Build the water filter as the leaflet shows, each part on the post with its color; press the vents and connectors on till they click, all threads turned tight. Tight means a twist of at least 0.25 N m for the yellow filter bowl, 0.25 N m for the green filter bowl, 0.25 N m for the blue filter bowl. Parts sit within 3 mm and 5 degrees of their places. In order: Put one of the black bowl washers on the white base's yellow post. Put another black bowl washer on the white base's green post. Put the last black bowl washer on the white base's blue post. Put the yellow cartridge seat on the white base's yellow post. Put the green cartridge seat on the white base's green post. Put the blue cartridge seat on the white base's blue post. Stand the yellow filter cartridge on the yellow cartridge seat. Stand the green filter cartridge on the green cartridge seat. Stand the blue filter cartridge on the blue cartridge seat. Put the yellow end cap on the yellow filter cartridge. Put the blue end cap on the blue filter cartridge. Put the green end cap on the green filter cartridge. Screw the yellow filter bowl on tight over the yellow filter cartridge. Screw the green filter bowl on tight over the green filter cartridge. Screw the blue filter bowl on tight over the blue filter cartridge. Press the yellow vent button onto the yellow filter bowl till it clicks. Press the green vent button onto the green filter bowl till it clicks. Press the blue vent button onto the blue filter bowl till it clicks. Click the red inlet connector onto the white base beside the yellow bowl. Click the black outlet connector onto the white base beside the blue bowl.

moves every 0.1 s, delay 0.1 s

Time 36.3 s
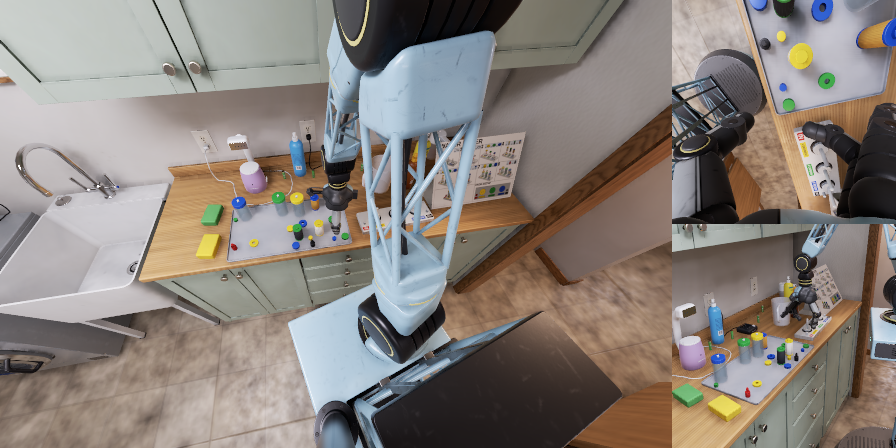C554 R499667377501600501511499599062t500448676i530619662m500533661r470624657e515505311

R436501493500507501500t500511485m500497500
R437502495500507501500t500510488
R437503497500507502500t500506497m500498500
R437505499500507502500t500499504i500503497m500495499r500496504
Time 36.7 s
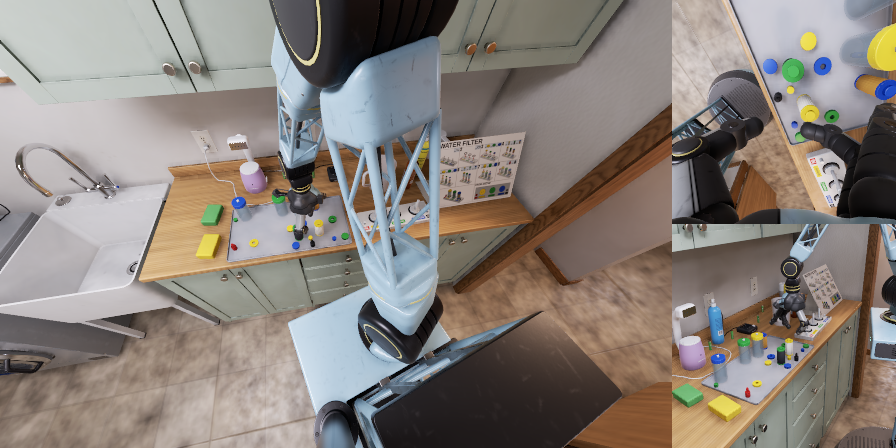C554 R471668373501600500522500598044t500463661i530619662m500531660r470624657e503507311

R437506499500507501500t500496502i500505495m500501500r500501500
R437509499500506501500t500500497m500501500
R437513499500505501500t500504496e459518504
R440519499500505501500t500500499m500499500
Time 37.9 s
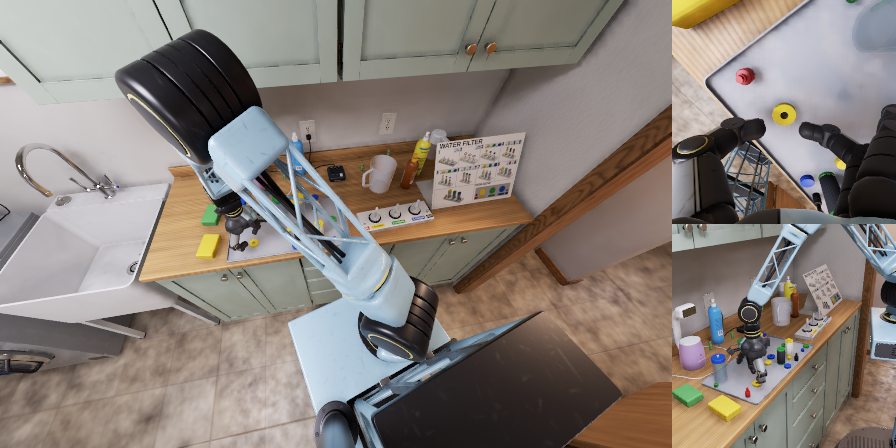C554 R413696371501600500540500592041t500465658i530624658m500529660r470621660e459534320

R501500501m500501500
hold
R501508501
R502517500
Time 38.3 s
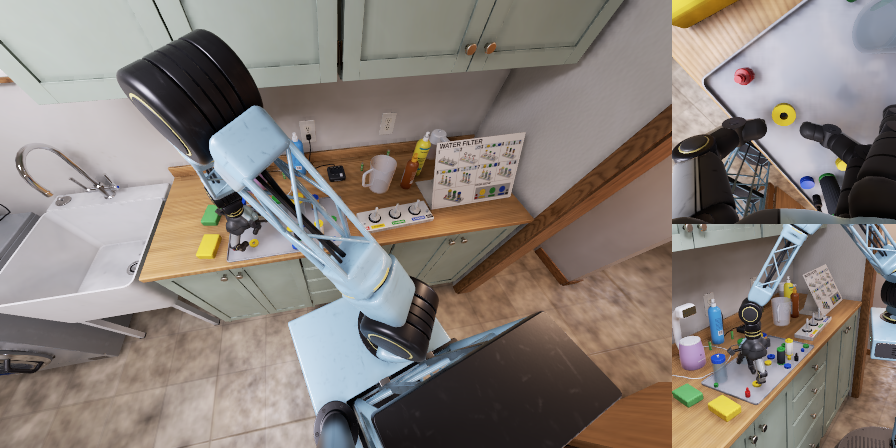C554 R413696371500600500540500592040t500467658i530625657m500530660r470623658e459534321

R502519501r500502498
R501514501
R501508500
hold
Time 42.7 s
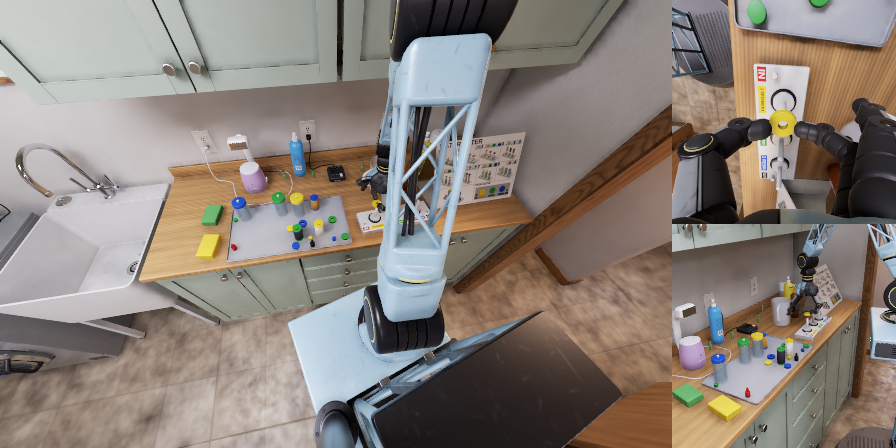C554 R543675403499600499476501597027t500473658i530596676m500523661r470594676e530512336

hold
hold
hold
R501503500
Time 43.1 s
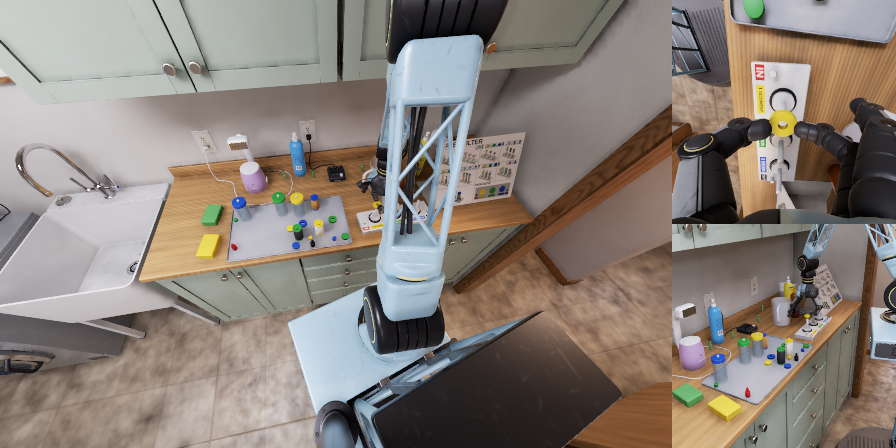C554 R543677403500600500476500597027t500473658i530594676m500523661r470594676e529514338

R501506500
R501508500
R500508500
R500511500
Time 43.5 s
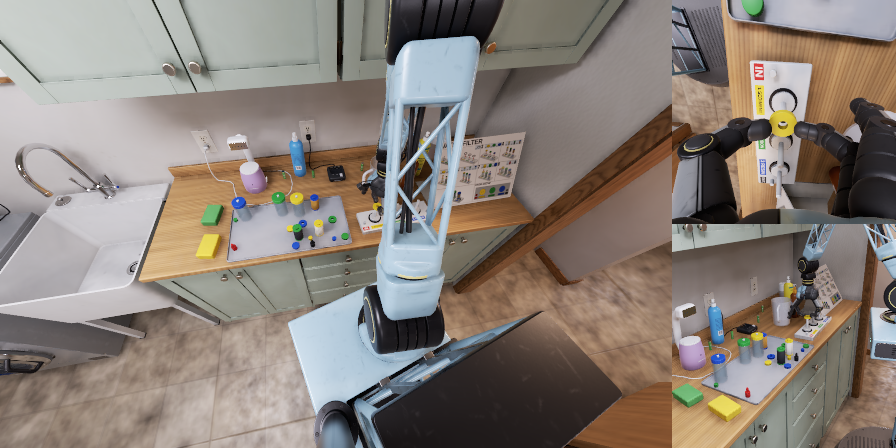C554 R544680403500600500476500597027t500473658i530595676m500523661r470594676e529515340

R500516500
R500525500
R500530500
R500525500
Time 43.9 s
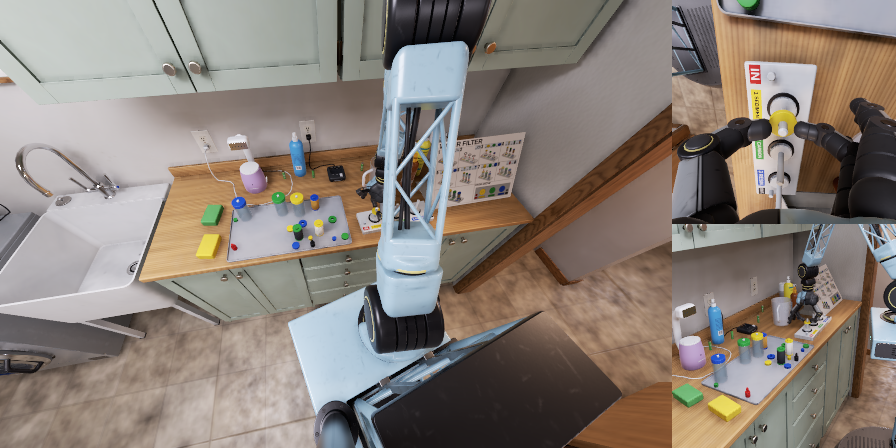C554 R544689403500600500476500597027t500473658i530595676m500523661r470594676e530518346

R500517500
R500508499
hold
hold
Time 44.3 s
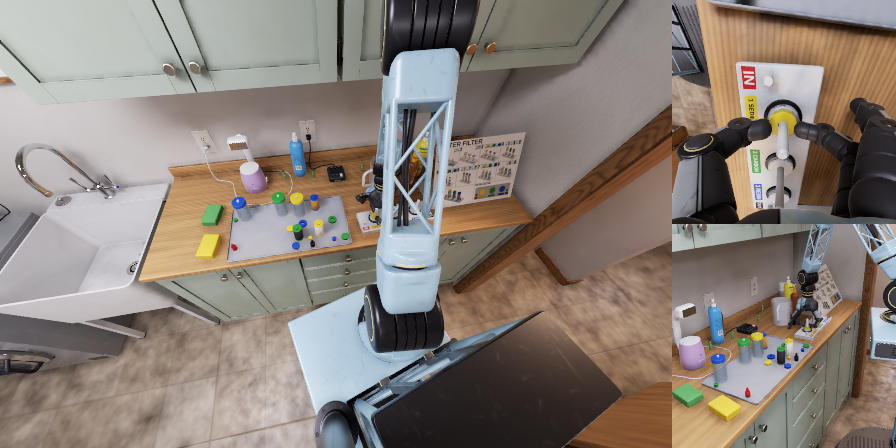C554 R544695403500600500476500597027t500473658i530595676m500523661r470594676e531523353

Rt500505498m500492496
Rt500502499m500497499
R500499500t500499500m500501500
hold
Rt500498500
Rt500497500i500510495m500504500r500510495
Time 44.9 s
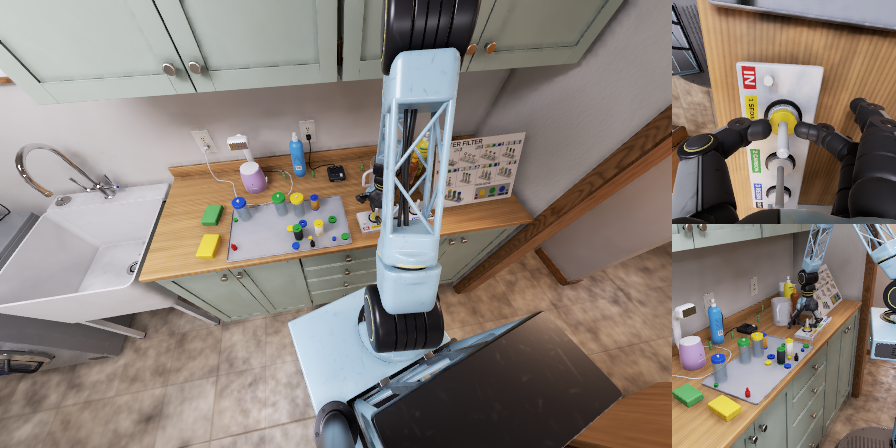C554 R544695403500600500476500597028t500472658i530595676m500523661r470594676e531523353

Rt500494500i500517491m500507500r500519489
Rt500496500i500517491r500520488
Ri500516489r500519487
Ri500514490r500513490
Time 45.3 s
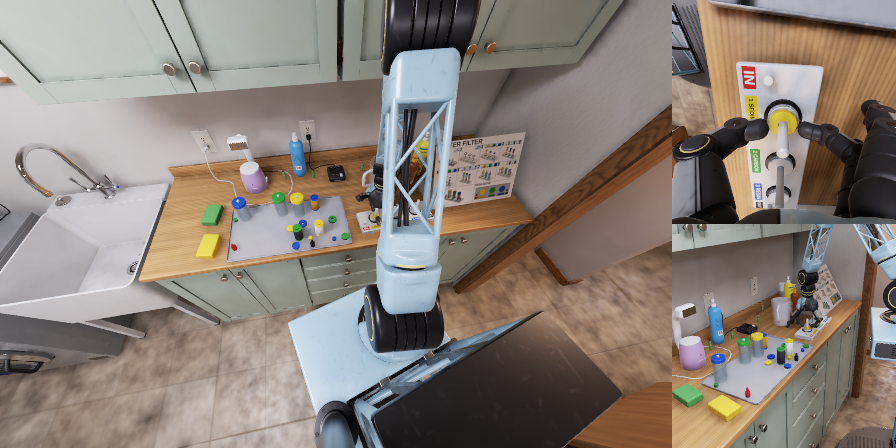C554 R544695403500600500476500597037t500468658i530609669m500529661r470610668e531523353

Ri500511491r500508494
Rr500505496
Ri500502498
hold
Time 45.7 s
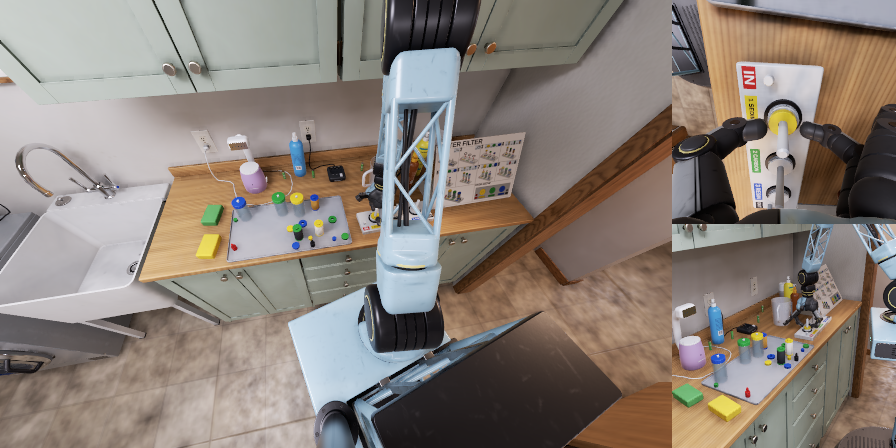C554 R544695403500600500476500597040t500467658i530621660m500530661r470623658e531523353

R499498500i500503497
R497492499i500505496
R491486497
R476486493500502500500
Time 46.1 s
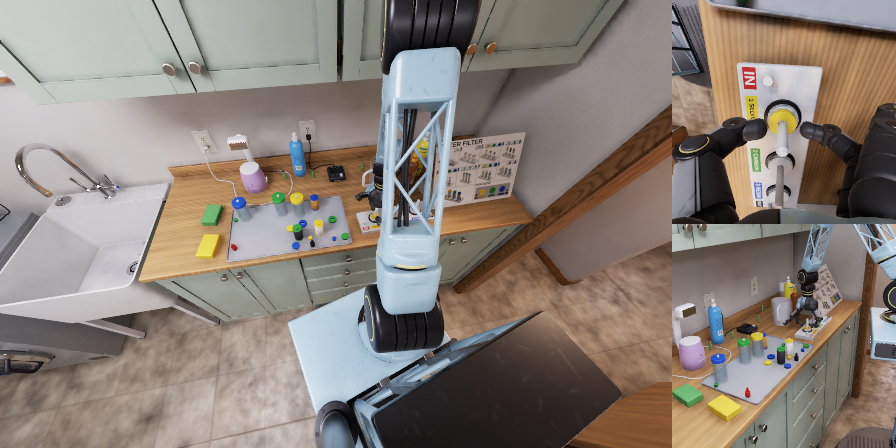C554 R543693403500600500476500597040t500467658i530621661m500530661r470624657e530522351

R461489491500503500500
R449494492500504500500
R442497496500505500500
R440501503499505500500
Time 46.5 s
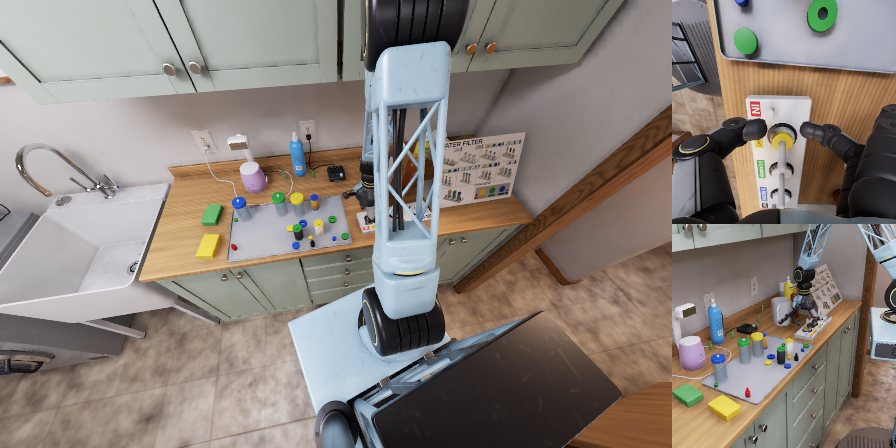C554 R528688400500600501480499598040t500467658i530623658m500530661r470624657e521518345

R442504508499505500500
R450509510500504501500
R460513509501503501500
R476515506
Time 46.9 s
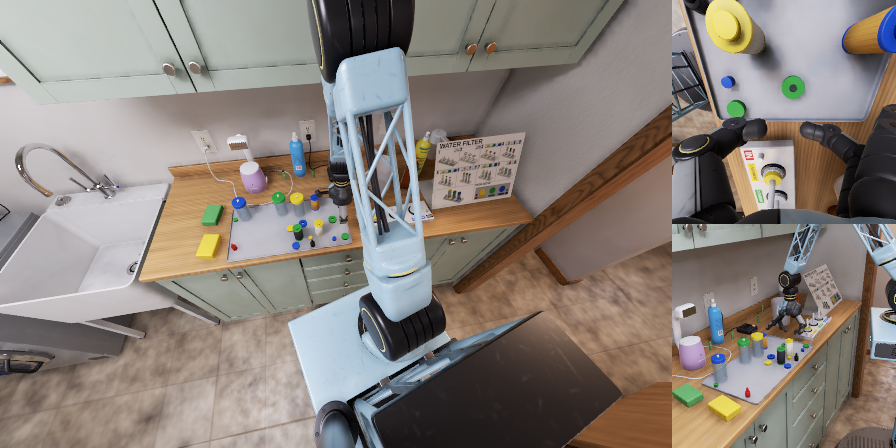C554 R503690402500600500488500599040t500467658i530623658m500530661r470624657e506521345

R491515503
R499510501500500501500
R501503500
hold
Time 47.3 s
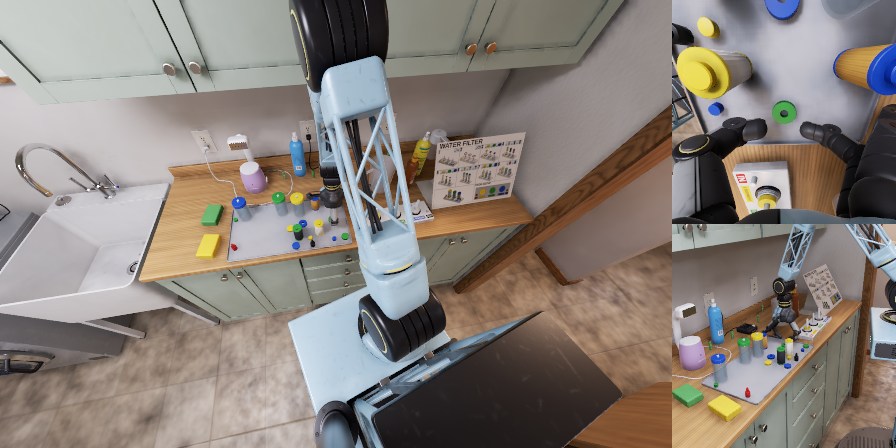C554 R496696404500600500489500599040t500467658i530623658m500530661r470624657e501525349

hold
R499510500
R498519501
R498519501
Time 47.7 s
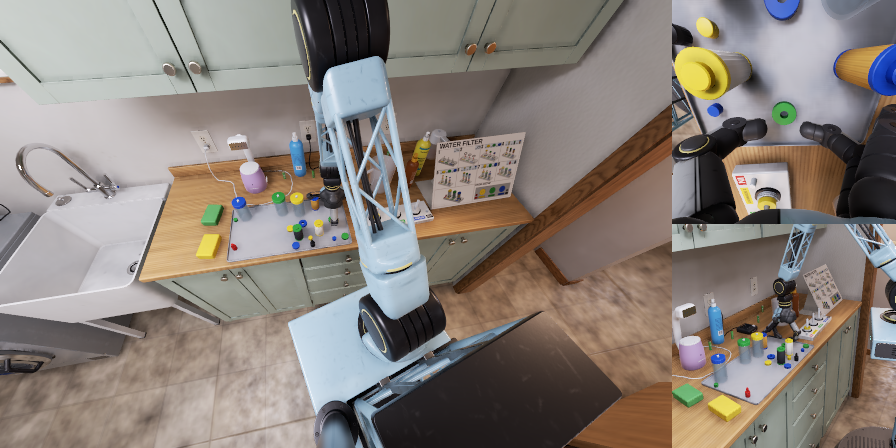C554 R496698404500600500489500599040t500467658i530623658m500530661r470624657e501526350

R499512500
R500506499
hold
hold
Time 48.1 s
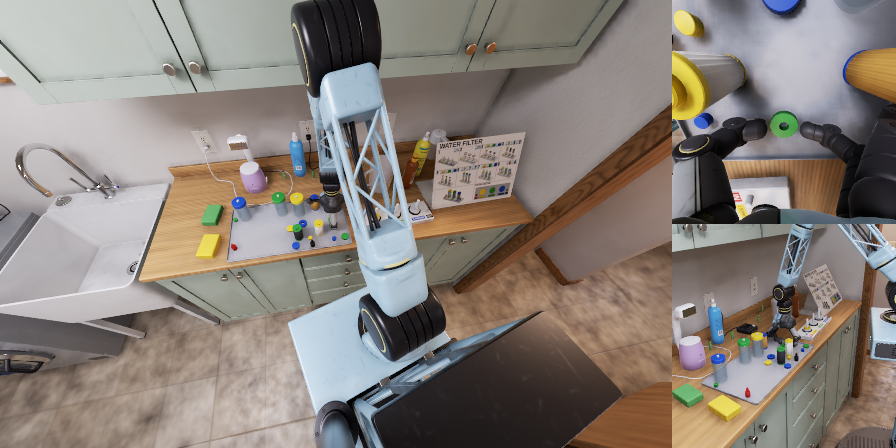C554 R496704404500600500489500599040t500467658i530623658m500530661r470624657e500530355

hold
Rt500504500i500501499m500496500
R500500501t500508500m500492500
Rt500511500m500489500
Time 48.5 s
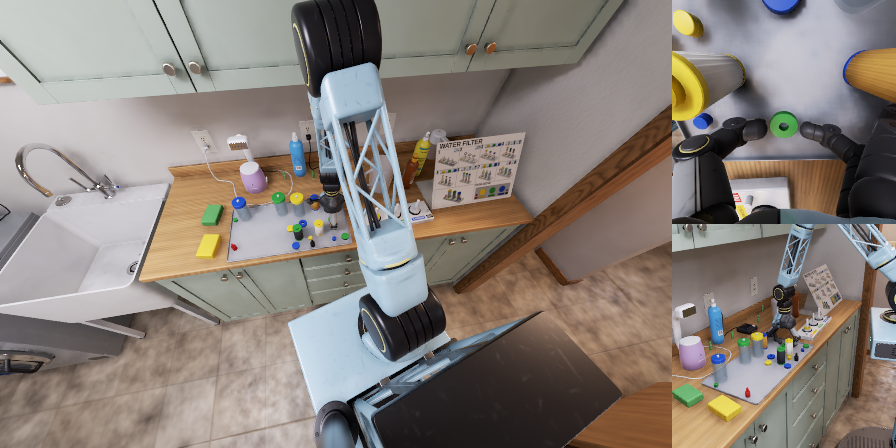C554 R496704404500600500489500599039t500468658i530623658m500530661r470624657e500530355

Rt500511500m500489500
Rt500499499m500497498
Rt500501497i500499501m500493495r500496504
Rt500501496i500495504m500492494r500493506
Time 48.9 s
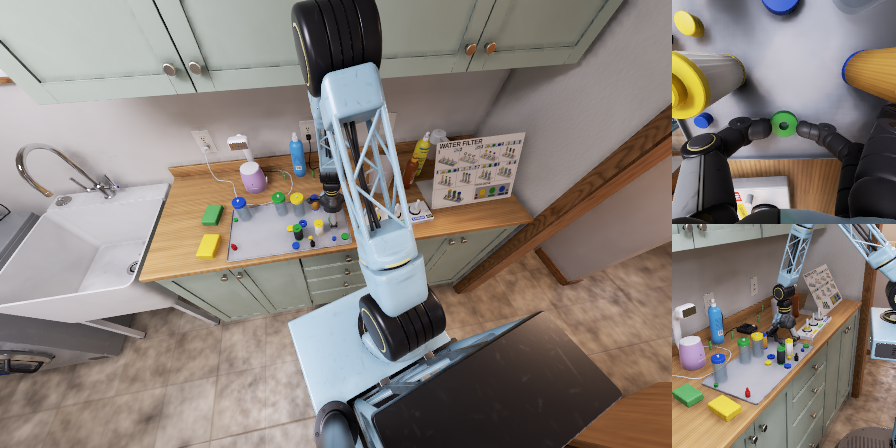C554 R496703404500600500489500599030t500473660i530623659m500525662r470624657e500530355

Ri500495504m500496498r500493506
R500499499i500495504m500496498r500494505
Rt500505498i500494504m500493498r500493505
R500498500t500506498i500493505r500493505
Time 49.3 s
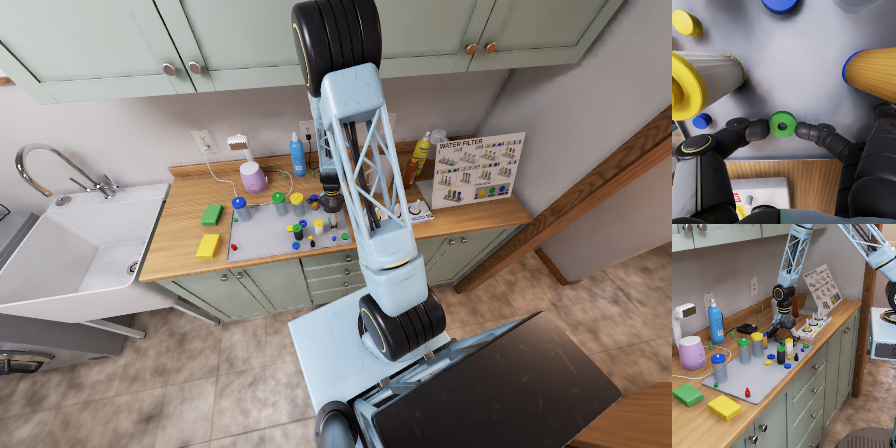C554 R496704404500600500489500599030t500471658i530617663m500524660r470617663e500530355

R500497500i500493505m500491497
R501493500t500507498i500492505m500490496r500493504
R503486499i500492505m500489495r500493504
R512477495t500507497i500493504r500492505
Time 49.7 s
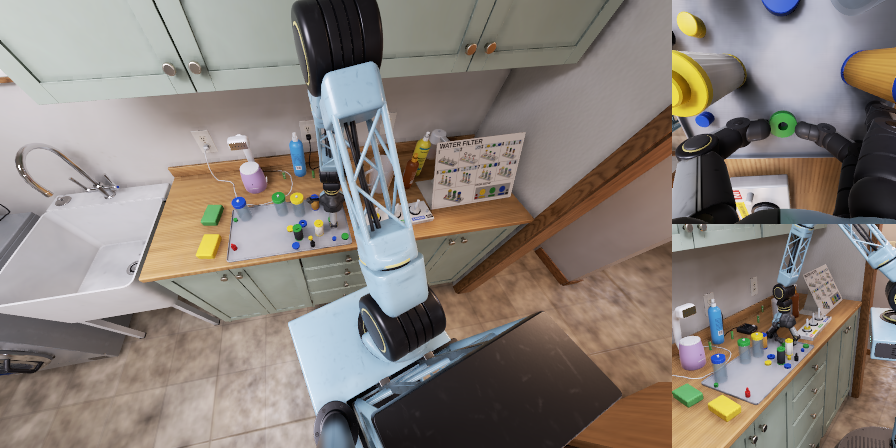C554 R496702404500600500489500599029t500471658i530609669m500524660r470610669e501529353

R527470488500499500500i500494503r500492505
R543468481500498500500i500495503r500493504
R552472477500497500500i500495502r500496502
R557476477499497499500i500495502
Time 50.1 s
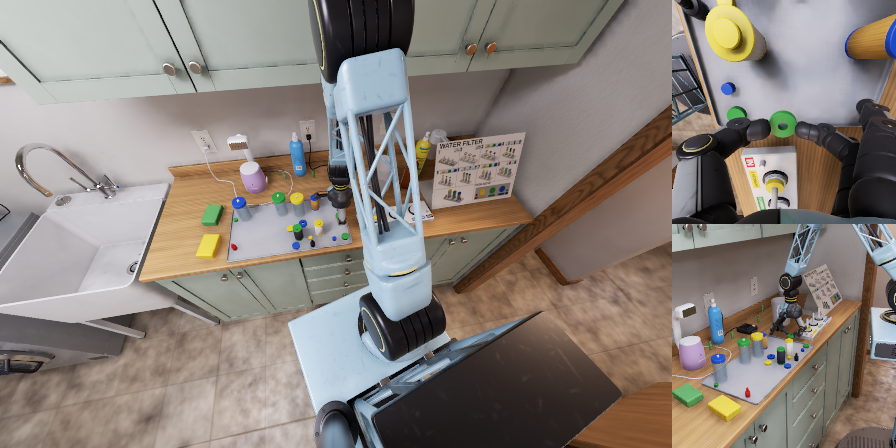C554 R507690399500600501487499599029t500471658i530601674m500524660r470600674e510520344

R560478480499497499500i500497501r500498500
R562479488499497500500i500497501e529487481
R563480500499497500500r500497501e526492488
R560483514499496499500
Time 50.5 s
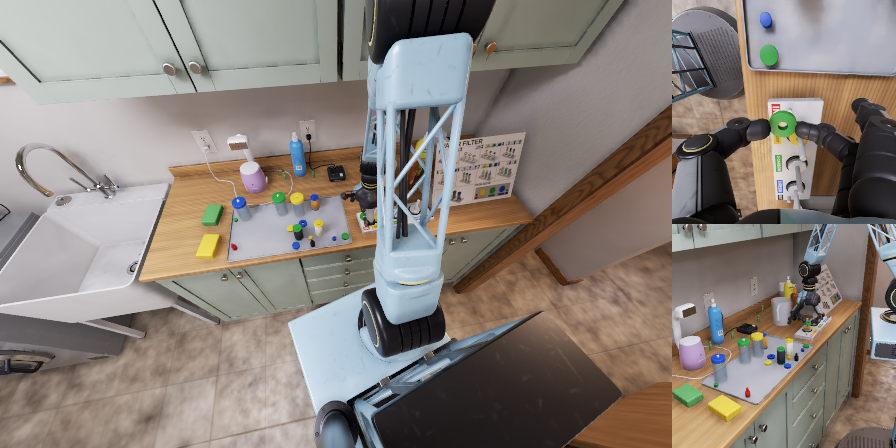C554 R533680392499600501483499598029t500471658i530596676m500524660r470597675e525511333

R558485528499496499500
R552489534
R545495534500498499500
R532504525
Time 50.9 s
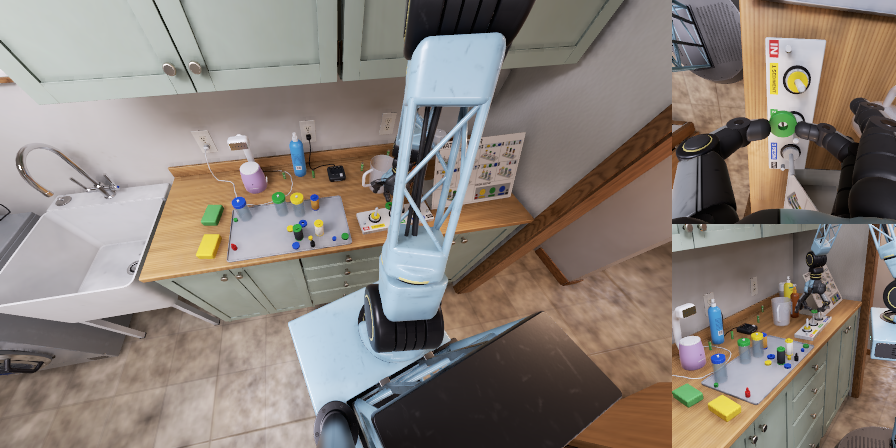C554 R557673401499600500478500597029t500471658i530595676m500524660r470595676e535512336

R517513514
R506513505
R501506501
R499501500
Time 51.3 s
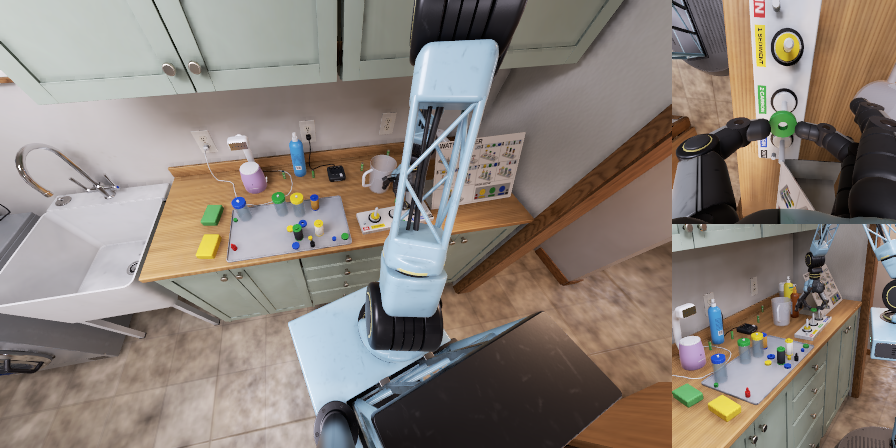C554 R567677409499600500476500597029t500471658i530595676m500524660r470595676e539517344

hold
hold
hold
R500503500
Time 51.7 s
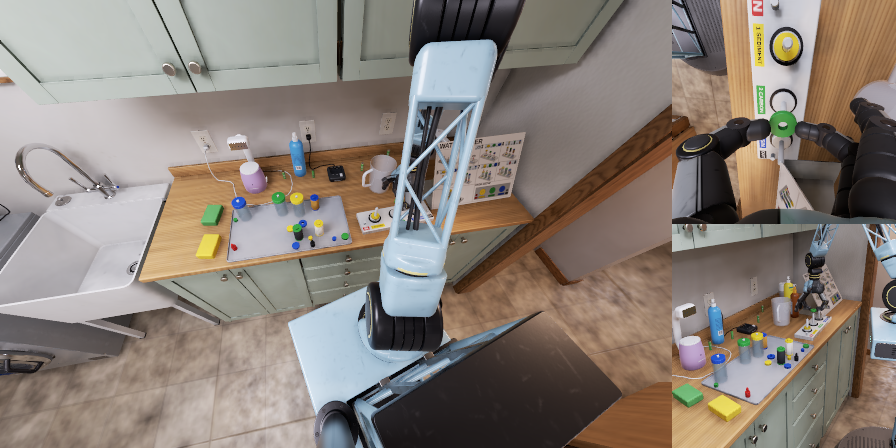C554 R567677409500600500476500597029t500471658i530595676m500524660r470595676e539517344

R500506501
R501508501
R501508500
R500511500
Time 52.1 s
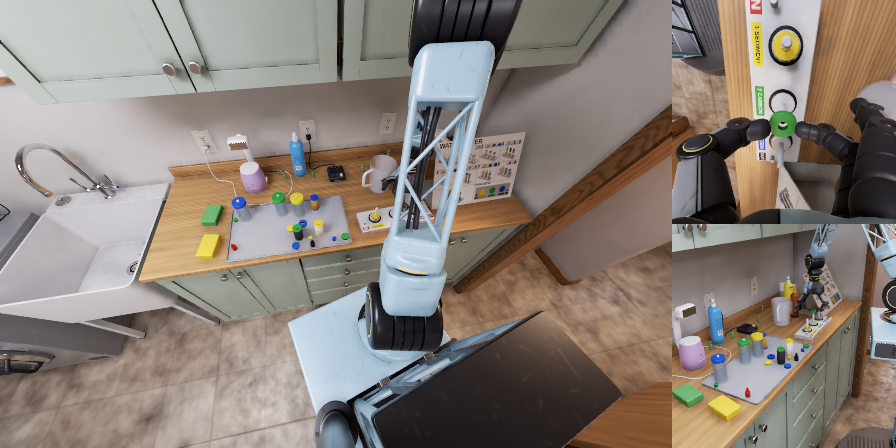C554 R567679409500600500476500597029t500471658i530595676m500524660r470595676e539518346

R500516500
R500524500
R500530500
R499526500
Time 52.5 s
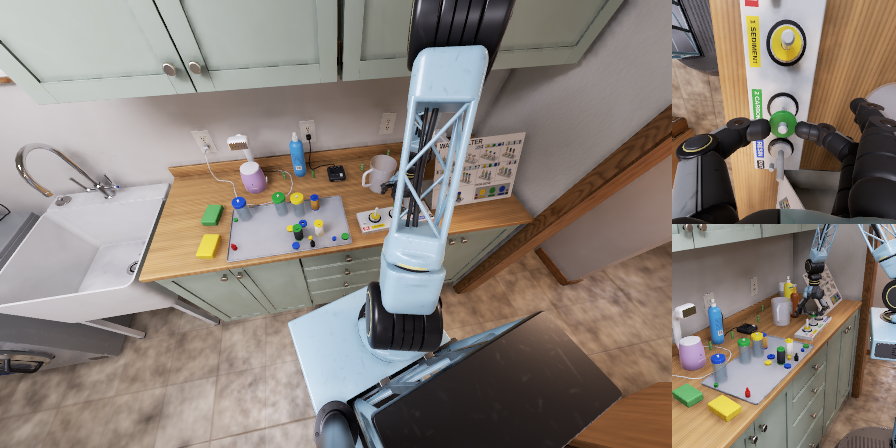C554 R567687409500600500476500597029t500471658i530595676m500524660r470595676e541521351

R500517500
R500507499
R500502499
R500500500
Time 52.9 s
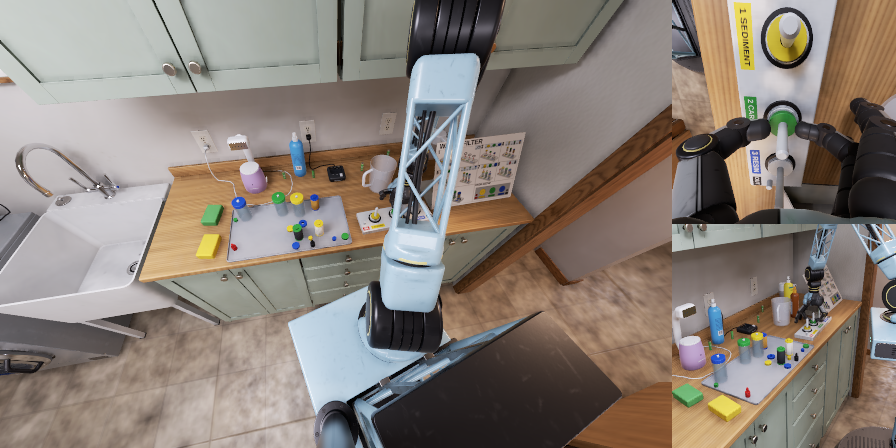C554 R567695409500600500477500597029t500471658i530595676m500524660r470595676e542526357

hold
Rt500505498m500492497
Rt500502499m500497499
Rt500499500m500501500
hold
Rt500498500
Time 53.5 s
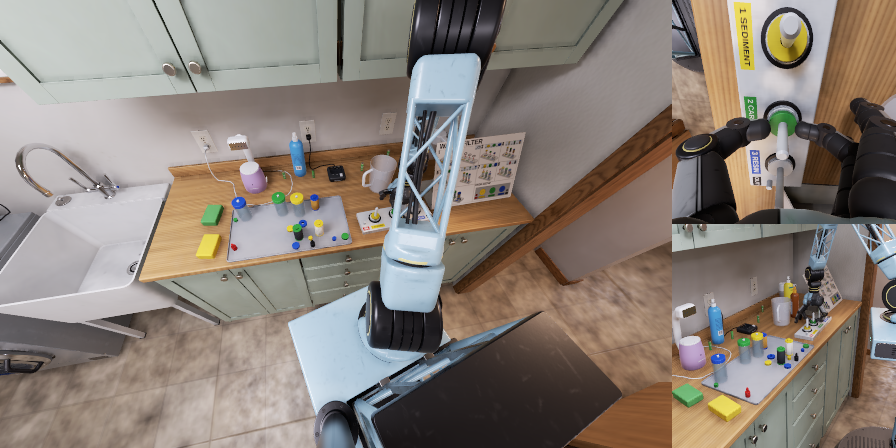C554 R567695409500600500476500597030t500471658i530595676m500524660r470595676e542526357

Ri500502499m500502500r500502499
Rt500495500i500515492m500506500r500515492
Rt500497500i500520489r500520489
Ri500520488r500520488
